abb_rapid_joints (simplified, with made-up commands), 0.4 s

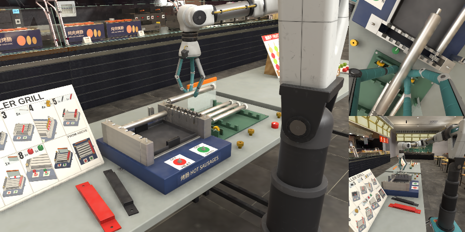R joints 70 61 -85 114 76 -84 62, 512 -306 965, 0 -1 -100, 99 -15 0, 12, tips 0 -26 198, 4 4 199, -4 4 199. Torso joints 489. Base. Camera -140 641 1326, 57 -73 -37, -80 -61 -2
MoveAbsJ [70.4,61.0,-84.8,114.4,75.8,-83.6,62.4], v10, fine, tool0;
g_MoveTo 12.4;
Set_thumb [0.0,-26.3,198.4];
Set_index [4.5,3.9,198.9];
Set_middle [-3.8,3.9,199.2];
Set_torso [489.5];
Set_base [0.0,0.0,0.0];

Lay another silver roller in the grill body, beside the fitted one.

MoveAbsJ [72.1,43.4,-85.6,107.1,74.8,-86.7,72.3], v300, fine, tool0;
g_MoveTo 17.9;
Set_thumb [0.0,-11.0,194.3];
Set_index [-13.9,-8.1,189.8];
Set_middle [15.3,-8.8,189.3];
Set_base [0.1,-0.1,0.0];
